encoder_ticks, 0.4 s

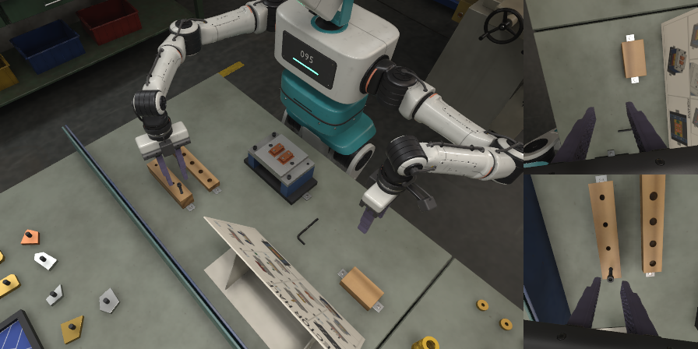R joints 94 13 -89 56 98 -86 -33, 598 -59 126, 4 17 -98, -97 25 1, 35. L joints 90 88 -67 118 101 -110 -58, 330 418 191, 0 0 -100, 100 0 0, 53. Torso joints 362. Base. Camera 820 542 983, -39 -42 -82, -74 67 1
3118,2197,1040,2683,3161,1073,1677,35,3072,3046,1282,3390,3196,798,1391,53,362,0,0,2048

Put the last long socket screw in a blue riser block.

3114,2199,1039,2689,3155,1082,1681,35,3072,3046,1282,3389,3196,798,1391,53,362,0,0,2048
